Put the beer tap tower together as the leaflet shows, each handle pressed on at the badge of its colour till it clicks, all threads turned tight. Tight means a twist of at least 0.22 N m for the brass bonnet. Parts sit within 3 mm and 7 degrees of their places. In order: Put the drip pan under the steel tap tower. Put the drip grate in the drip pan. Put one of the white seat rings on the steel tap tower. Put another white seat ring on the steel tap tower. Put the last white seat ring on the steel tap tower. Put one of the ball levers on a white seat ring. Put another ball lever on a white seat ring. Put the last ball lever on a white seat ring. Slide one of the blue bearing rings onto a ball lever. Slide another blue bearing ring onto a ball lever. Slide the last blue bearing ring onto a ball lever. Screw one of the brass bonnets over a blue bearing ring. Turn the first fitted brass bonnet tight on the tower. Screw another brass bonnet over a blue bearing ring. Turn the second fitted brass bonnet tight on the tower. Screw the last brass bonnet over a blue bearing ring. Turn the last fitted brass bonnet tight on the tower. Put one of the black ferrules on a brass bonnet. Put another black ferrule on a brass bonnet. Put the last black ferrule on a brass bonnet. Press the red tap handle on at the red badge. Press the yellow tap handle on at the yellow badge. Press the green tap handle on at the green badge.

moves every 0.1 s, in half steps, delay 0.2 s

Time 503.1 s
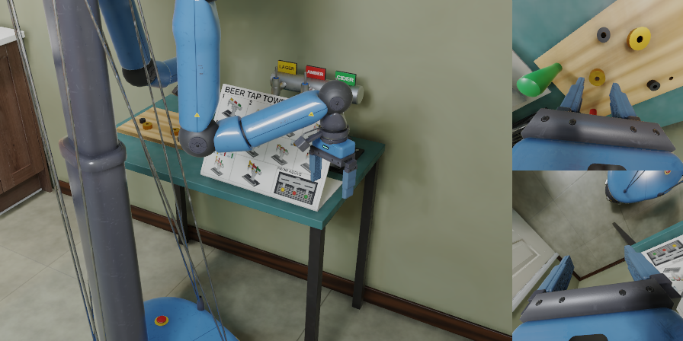C530 R543689547502600500435501576094e465655548 L449730719500600500465500594048e413653650

hold
hold
L501508497
L500520496
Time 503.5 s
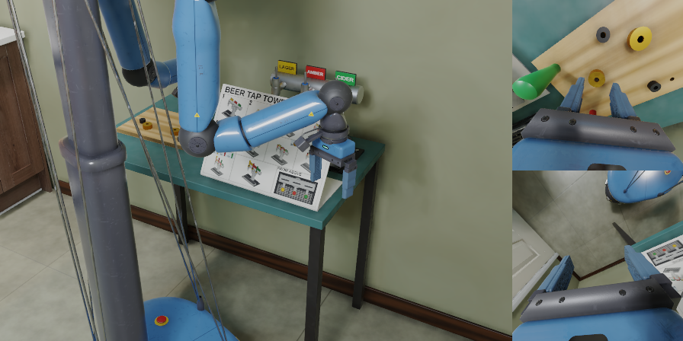C530 R543689547502600500435501576094e465655548 L449731719500600500465500594048e413653650

L498530496
L499536498
L500534500
L500526500500500500460
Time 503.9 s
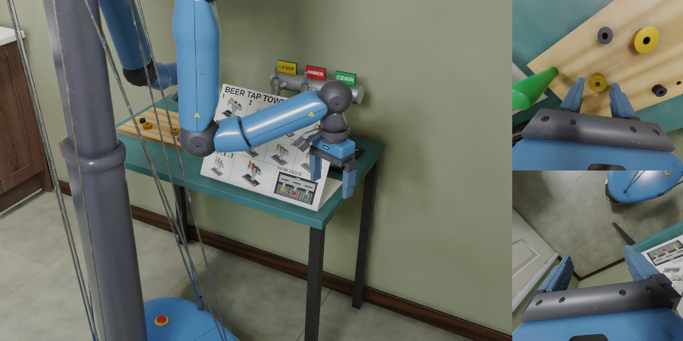C530 R543689547502600500435501576094e465655548 L449736718500600500465500594048e414653651

L499514498500500500460
L500502500500500500460
L500498500500500500460
L500498500500500500490
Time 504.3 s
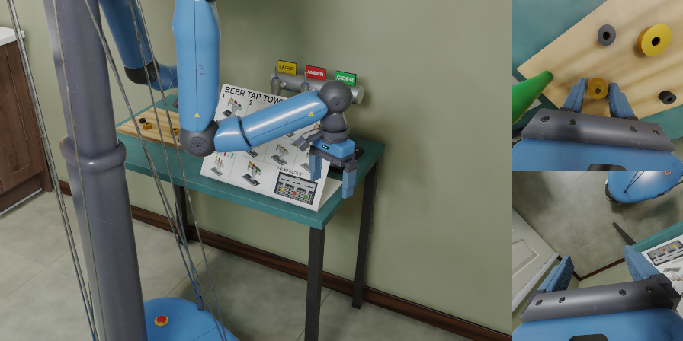C530 R543689547502600500435501576094e465655548 L449741718500600500465500594037e415652653

L499500498500500500490
L500500500500500500490
hold
L500498500
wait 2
